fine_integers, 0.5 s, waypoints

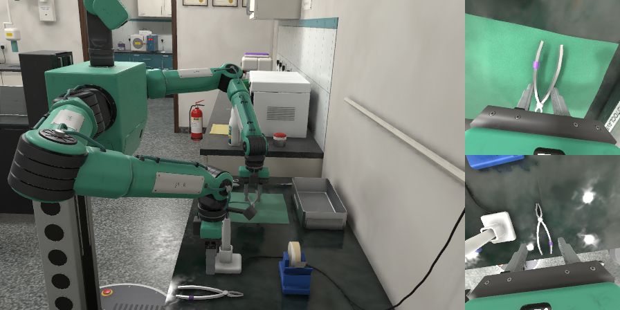R 428 -383 866, -1 0 -100, 2 -100 0, 65. L 539 146 791, -1 0 -100, 100 0 -1, 37. Base. Camera 495 -1203 1421, -3 95 -32, 100 4 3
42772,-38267,86561,-31379,-283,96,6502,53865,14566,79107,-22160,-22205,61,3700,0,0,0

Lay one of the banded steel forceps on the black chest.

43113,-38428,79646,-31366,-76,151,6502,54149,14556,77605,-22136,-22189,73,5200,-6,-6,-3
